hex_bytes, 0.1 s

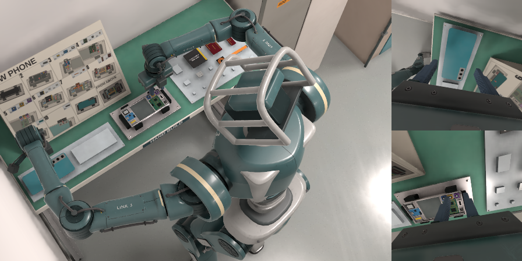R -76 1674 984, 1 100 1, 80 -1 59, 31. L -423 1648 678, 0 100 0, -59 0 80, 88. Base. Camera 1725, 3 90 44, 100 -4 0

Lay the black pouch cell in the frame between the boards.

81382B7CA8008008005A6800800800800800800345800800800
